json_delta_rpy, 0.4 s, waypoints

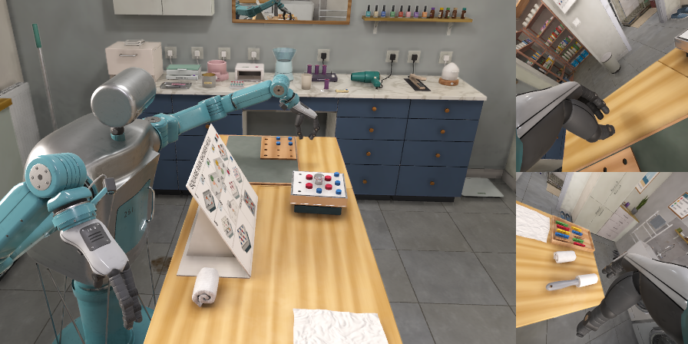R 465 -553 1073, 0 0 -100, 87 -50 0, 96, tips 15 -12 123, 21 106 124, 4 106 125. L 599 573 948, 1 0 -100, -93 -37 0, 22, tips 15 -28 125, 24 -66 125, 6 -65 125. Base. Camera 836 -1047 1588, -23 87 -44, 97 26 1

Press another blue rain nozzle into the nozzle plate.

{"right": {"position": {"x": 0.2, "y": 0.1, "z": -0.5}}, "left": {"position": {"x": -79.1, "y": 126.5, "z": -40.3}, "rotation": {"roll": 0.3, "pitch": 0.1, "yaw": 8.3}, "thumb": {"thumb_x": 0.2, "thumb_y": 0.0, "thumb_z": 0.1}, "index": {"index_x": 0.0, "index_y": -0.9, "index_z": 0.1}, "middle": {"middle_x": 0.0, "middle_y": -0.8, "middle_z": 0.0}}}
